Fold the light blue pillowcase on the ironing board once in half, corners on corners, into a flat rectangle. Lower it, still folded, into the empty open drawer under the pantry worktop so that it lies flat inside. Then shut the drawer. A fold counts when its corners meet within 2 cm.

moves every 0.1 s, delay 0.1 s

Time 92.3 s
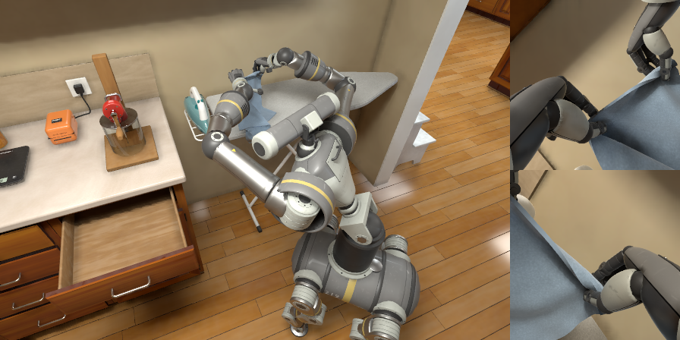C544 R501677591476594524432466565000t513535603i518548606m503545605r490541602l477542592e601676560 L479671565481570569515572432000t512466604i514455605m506462553r491464547l482465542e468661443

R480527520498500498500 L483523518503499500500e506524513
R482527518498500498500 L484522518503499499500e507524513
R482527517498500498500 L485521517503498499500e509523513
R483526516497500497500 L487521515
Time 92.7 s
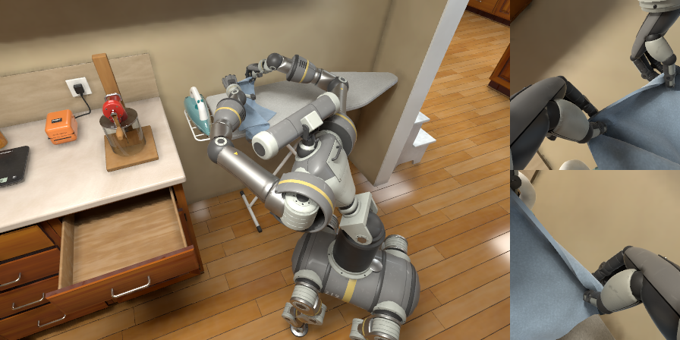C544 R492689600479596520430471566000t513535603i518548606m503545605r490541602l477542592e594677563 L471681574480567572517574435000t512466604i514455605m506462553r491464547l482465542e470671449

R485524515497500497500 L488519514502499500500
R486524514498500498500 L489519513502499500500
R487522513498500498500 L491518512502499500500
R490518510498500498500 L492514510
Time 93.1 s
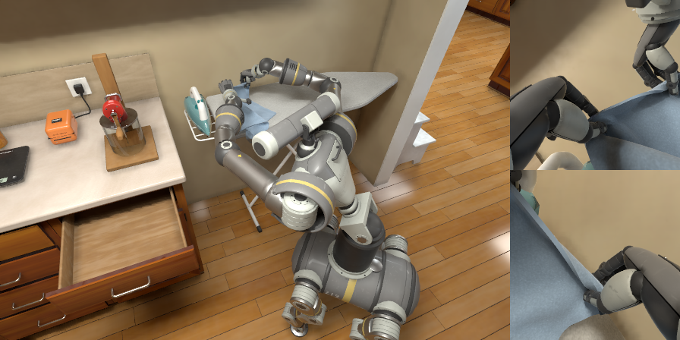C544 R486700606483597516429477567000t513535603i518548606m503545605r490541602l477542592e586679565 L466690580479565573518576437000t512466604i514455605m506462553r491464547l482465542e475680454

R494510505 L495507505
L499502501
hold
R501500500500501499500
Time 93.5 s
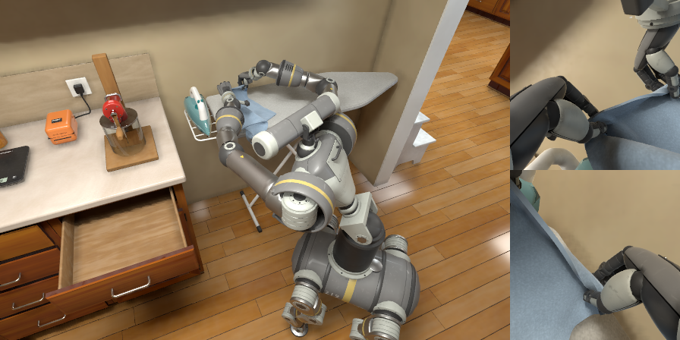C544 R484704608484598515429479567000t513535603i518548606m503545605r490541602l477542592e582680565 L464692582479564574518576438000t512466604i514455605m506462553r491464547l482465542e478684457

hold
R500500500500500500500
hold
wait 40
R497503499
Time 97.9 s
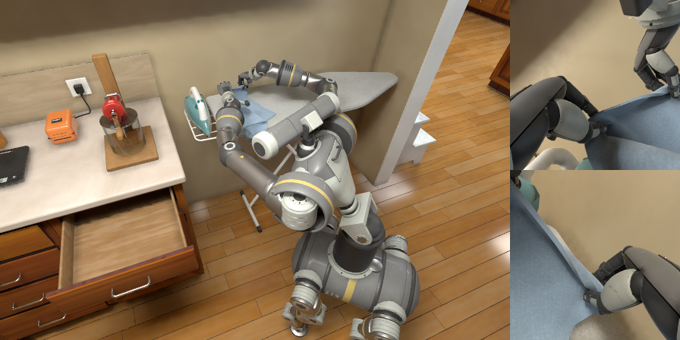C544 R484704608485598515429479567000t513535603i518548606m503545605r490541602l477542592e582680565 L464692582479564573518576438000t512466604i514455605m506462553r491464547l482465542e478684457

R494506499500499501500 L500501500t502488495i502512495m500500501r500500501l500500501
L499502500t501507500i500493500m500501504r500501503l501502504
R498502500 L500502501t500522500i499478500m500500506r500502507l500501505
R496505502498500498500 Lt500525500i498474500m500501504r500501505l501502506
